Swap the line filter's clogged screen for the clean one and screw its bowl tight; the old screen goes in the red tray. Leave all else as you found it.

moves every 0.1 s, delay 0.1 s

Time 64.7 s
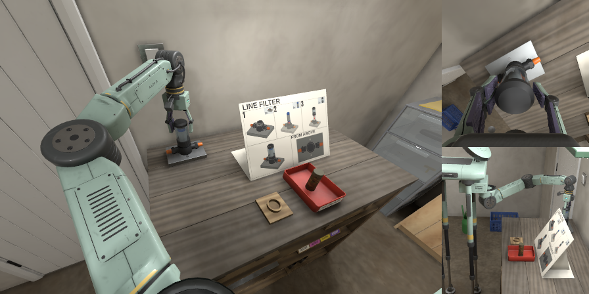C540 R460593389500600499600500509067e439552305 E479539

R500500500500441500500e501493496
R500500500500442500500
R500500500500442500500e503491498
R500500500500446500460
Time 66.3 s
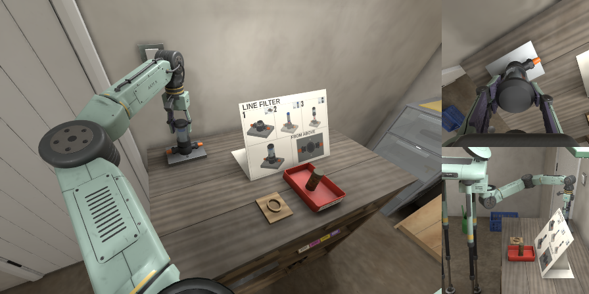C540 R460593389500600500595500468054e438555305 E479539

R501501501499559499500e501505503
R501501500499559499500
R502501500499560499500e500504502
R502501500499559499500
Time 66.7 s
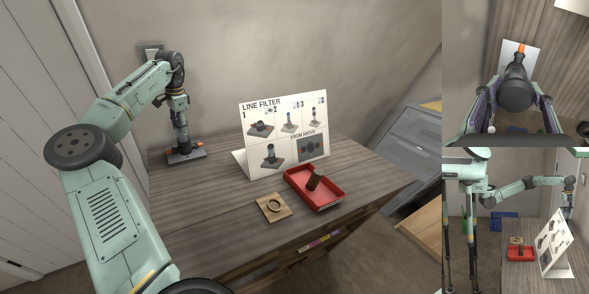C540 R460594390500600500540500408054e438557306 E479539

R502501500499559499500
R502501500499560499500e501505503
R503501499499560499500
R503501499498560500500e502503502
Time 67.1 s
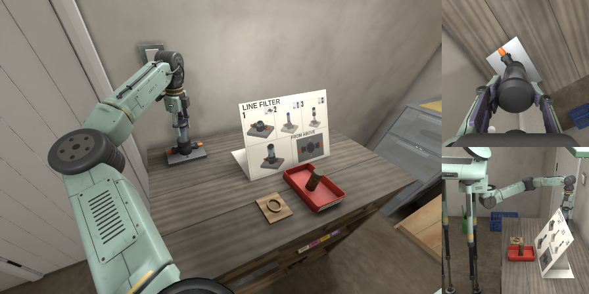C540 R460594390500600500459500409054e437559306 E479539

R503501499498559500500
R502501498498560500500e501503501
R502501498498558500500
R502501498498555500500
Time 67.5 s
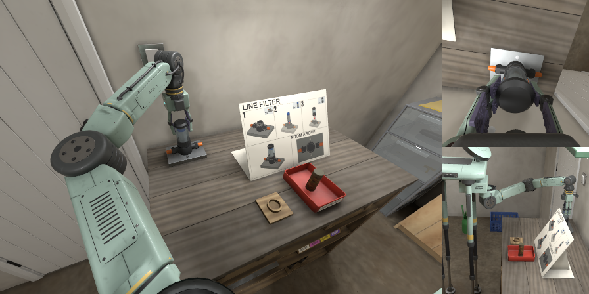C541 R460594390501600501405501469054e437561307 E479539

R502501498498536501500
hold
hold
R501501498499500501500
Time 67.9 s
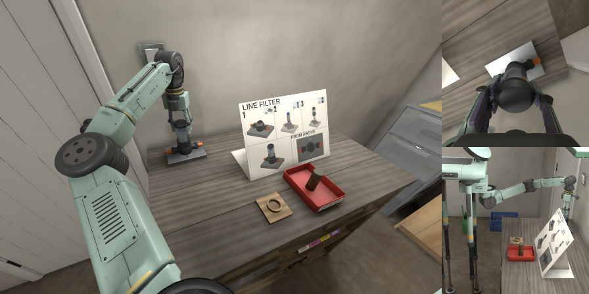C541 R460594390501600500401501510054e438562307 E479539

R501501498499500501513
hold
R501500499499495500500e501496499
R500499499500476500500
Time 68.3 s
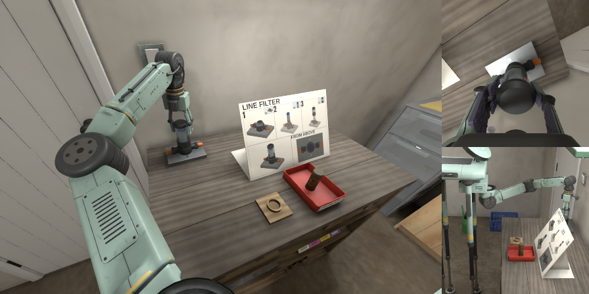C540 R460594390500600499401500510066e438561307 E479539

R500499500500455500500e500492497
R500500500500443501500e501485495
R500500500500441501500e502485496
R500500500500441500500
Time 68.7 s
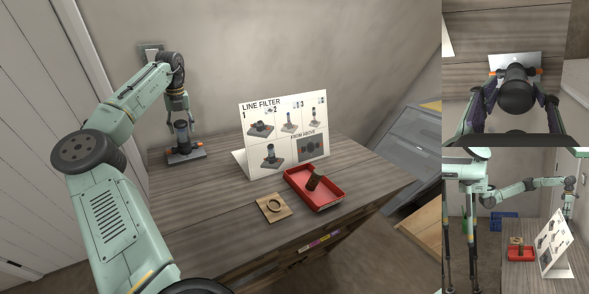C540 R460594390500600499413499450067e438557306 E479539

R500500500500442500500e501494497
R500500500500441500500
R500499500501441500500e500492497
R500500500501441500500
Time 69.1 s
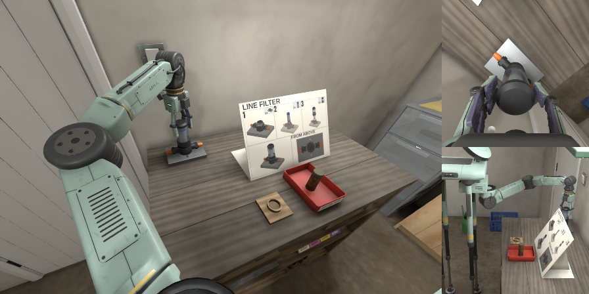C540 R460594390500600499478499402067e438554305 E479539

R499500500500441500500e501493498
R500500500500442500500
R500500500500441500500
R501501500500442500500
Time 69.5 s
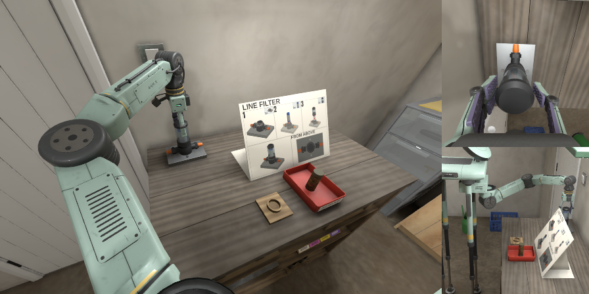C540 R460594390500600500557500418067e438553304 E479539

R500500500500440500500e502495499
R500500500500442500500
R500499500500441501500e503491498
R500500500500441500500
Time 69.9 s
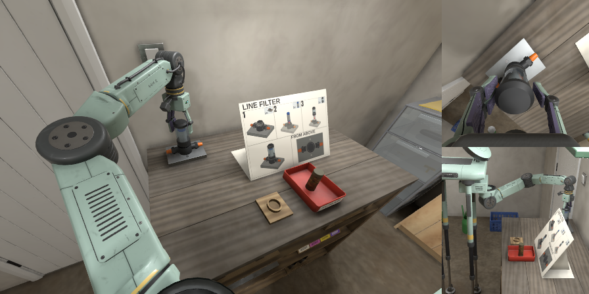C540 R460594390500600499599500488067e439550304 E479539

R500500500500442500500e503491497
R500501500500441500500
R500500500500441501500
R500500500500441500500
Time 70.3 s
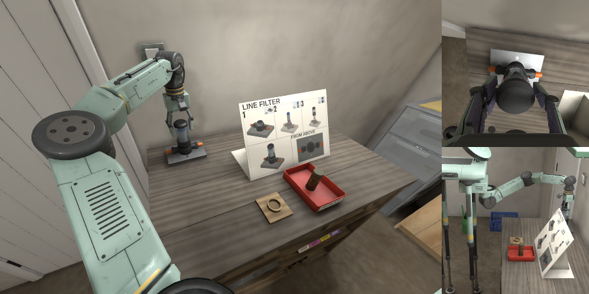C540 R460594390500600499576500565067e440547303 E479539

R500499500500445500460
R500499500500465500460
R500500500500491500460
R500501500500522500460
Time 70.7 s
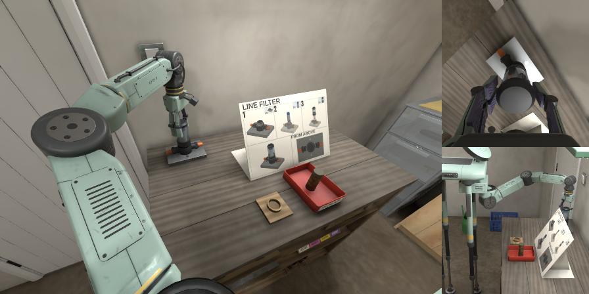C540 R460594390500600499524501597059e441546303 E479539

R500501500500545500460
R500501499500556500490e496509502
R500501500500559500490
R500501500500560500490e497507502
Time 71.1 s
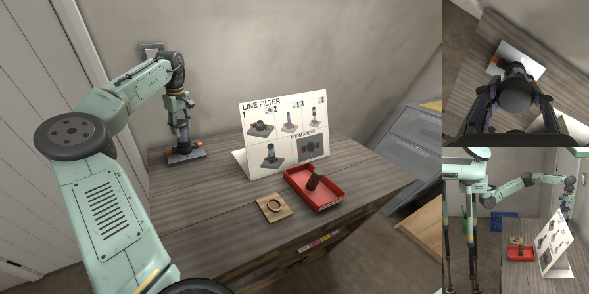C540 R460594389500600499575500566054e439550304 E479539

R500501500500559499500
R500501500500559499500e497507501
R501501501499559499500
R501501501499559499500e500507503
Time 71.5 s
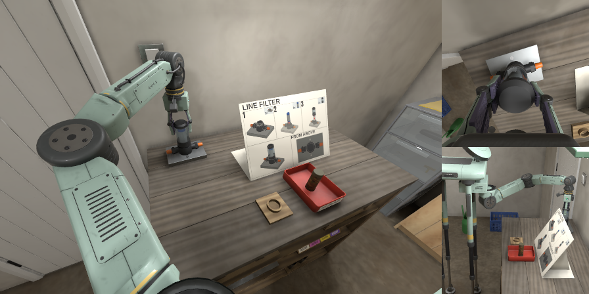C540 R460594389500600500599500489054e438553304 E479539

R501501501499560499500
R502501500499560499500e499507501
R502501500499558499500
R502501500499559499500e500505502
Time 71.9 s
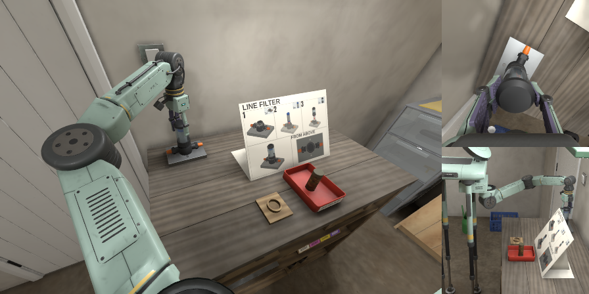C540 R460594389500600500559500419054e438556305 E479539

R502501500499560499500
R502501500499559499500e501505503
R503501499499560500500
R503501499498559500500e502504503
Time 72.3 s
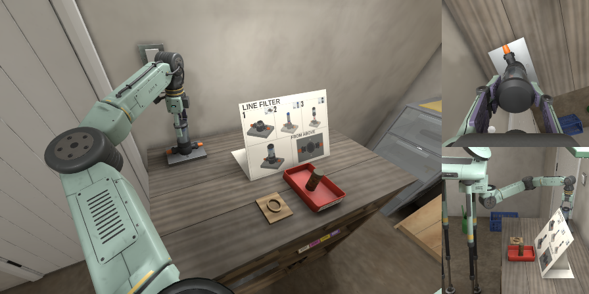C540 R460594390500600501479501402054e437558306 E479539

R503501499498559500500
R502501498498559500500e501504502
R502501498498560500500
R502501498498560500500e501504501
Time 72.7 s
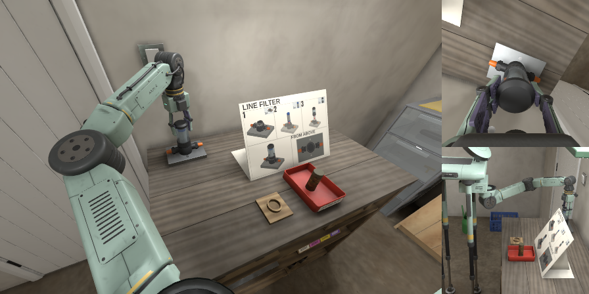C541 R460594390500600501414501449054e437560306 E479539

R502501498498555500500
R502501498499537501500
R501501497499515501500
hold
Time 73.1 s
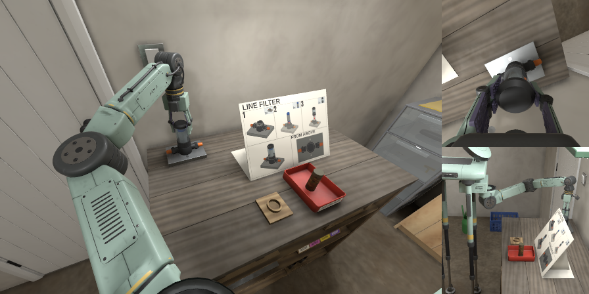C541 R460595390501600500401501510054e437561307 E479539

hold
R501501498499499501513
R501501498499495501500
R501501498499476501500e500497498
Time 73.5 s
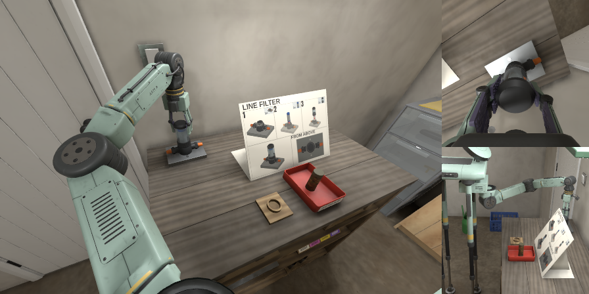C540 R460595390501600500401501510057e437562307 E479539

R500500499500456500500
R499500500500444500500e500494498
R500500500500443500500
R500499500500443500500e501494499
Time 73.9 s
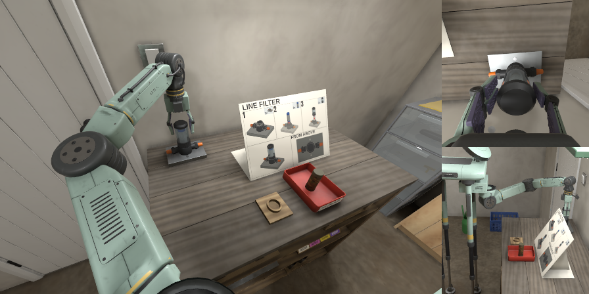C540 R460595389500600499412500452067e437560306 E479539

R500500500500442500500
R499500500500442500500e501495500
R500500500500442500500
R500500500500442501500e501493498
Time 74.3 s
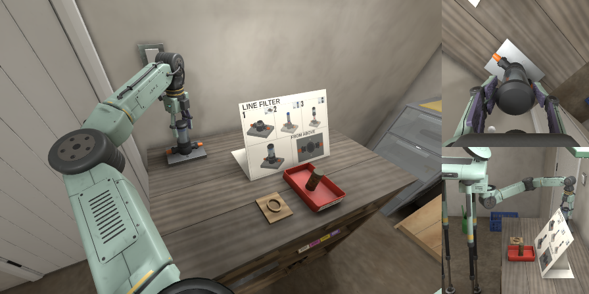C540 R460595390501600499475500403067e437558306 E479539

R500500500500443501500
R500500500500443500500e501494498
R500500500500442500500
R500500500500443500500e501493498
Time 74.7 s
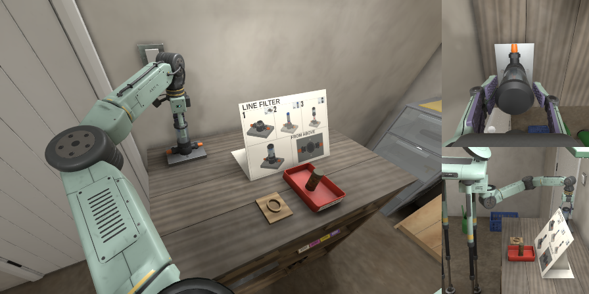C540 R460595390500600499553499415067e438556305 E479539

R501499500500443500500
R500500500500442500500
R500500500500443500500e501494497
R500500500500444500500
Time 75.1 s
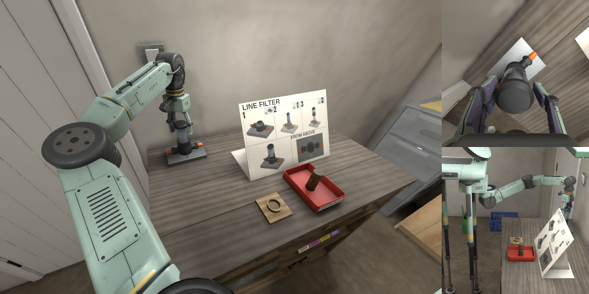C540 R460595390501600499598499481067e438554305 E479539

R500499500500443501500e502491496
R500500500500442501500
R500501500500443501500e502491497
R500500500501442500500
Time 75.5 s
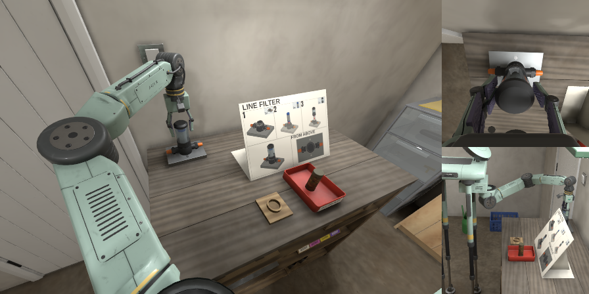C540 R460595390500600499582501557067e439551304 E479539

R500500500501446500460
R500500500500466500460e502495498
R500500500500490500460
R500500500500520500460
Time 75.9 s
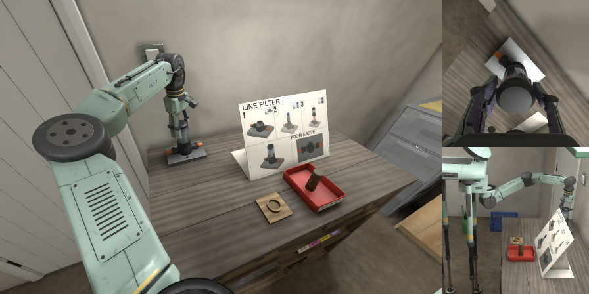C540 R460595389500600499535501594061e440548303 E479539

R500500500500542500460
R500501499499554500490e498507502
R500501499499557500490
R500501500499556500490e499506501
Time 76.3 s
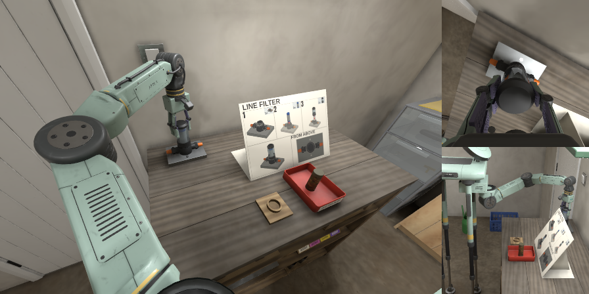C540 R460595390500600500581500559054e438551304 E479539

R500501500499555500500
R500501500499556500500
R501501500499556500500e500507503
R501501500499556500500
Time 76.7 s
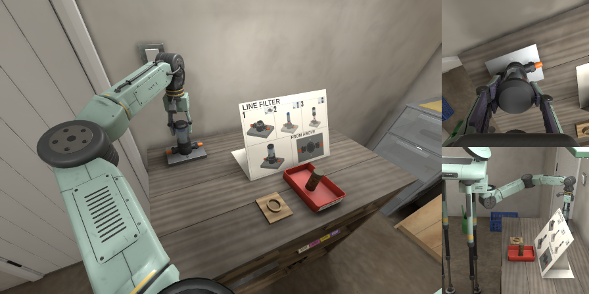C540 R460595389500600500599500484054e438554304 E479539

R501501500499556500500e500505502
R501501500499556500500
R501501500499555500500e501505504
R502501500499556500500
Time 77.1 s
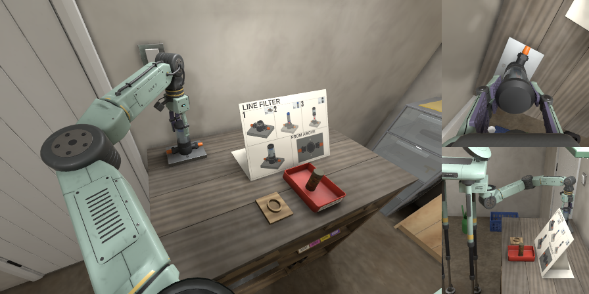C540 R460595390500600500559500419054e437557305 E479539

R502501500499556500500e501504502
R502501500499556500500
R502501500499556500500e501504502
R502501499499556500500
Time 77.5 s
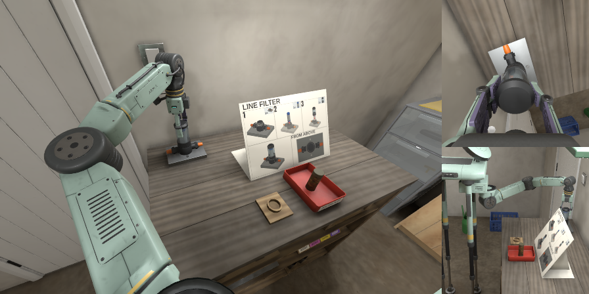C540 R460595390500600500483500401054e437559306 E479539

R502501499499556500500e501502503
R502501499499555500500
R502501499499551500500
R502500499498544500500e502504502
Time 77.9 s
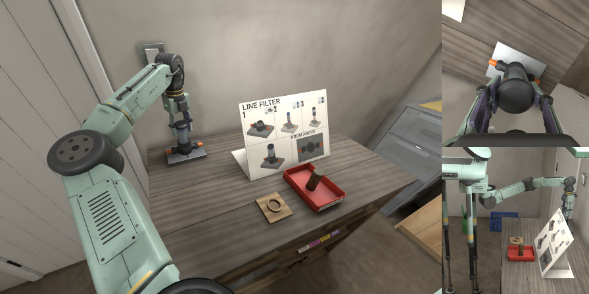C540 R460595390500600501419501441054e437561306 E479539

R502500498499536500500
R502500498499522500500
hold
hold
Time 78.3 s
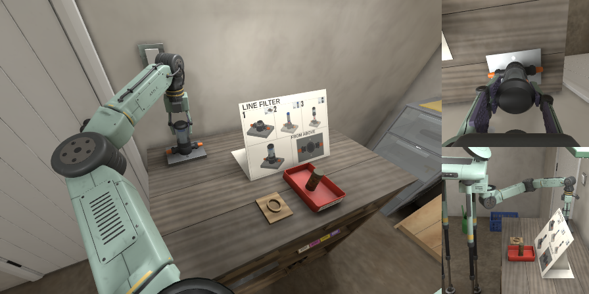C541 R460595390500600500403500478055e437561307 E479539

hold
R501500498499515500500
R501500498499526500500e500501500
R501500500499523500500
